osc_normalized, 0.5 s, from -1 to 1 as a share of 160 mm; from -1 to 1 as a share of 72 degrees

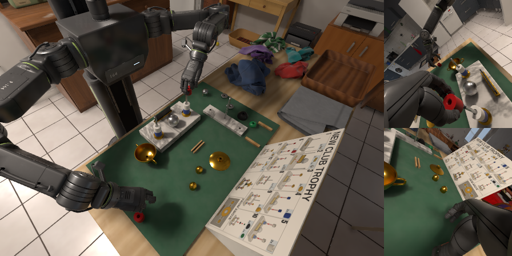R 561 -300 71, -4 3 -100, 70 71 0, 54, tips 12 5 104, 20 72 106, 5 72 105, -8 34 55, -18 33 50. L 413 83 196, 1 0 -100, -26 96 -1, 22, tips 13 -19 104, 20 -54 106, 5 -54 105, -9 -36 47, -18 -35 43. Base. Camera 777 -321 657, -39 47 -79, 74 67 3

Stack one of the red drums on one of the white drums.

[0.065, -0.099, -0.029, -0.005, -0.007, 0.001, -0.35, 0.000, 0.000, 0.000, 0.000, 0.000, 0.000, 0.000, 0.000, 0.000, 0.000, 0.000, 0.000, 0.000, 0.000, 0.000, -0.007, 0.002, 0.001, 0.000, 0.000, 0.000, 0.83, 0.000, 0.000, 0.000, 0.000, 0.000, 0.000, 0.000, 0.000, 0.000, 0.000, 0.000, 0.000, 0.000, 0.000, 0.000, 0.000, 0.000, 0.000]
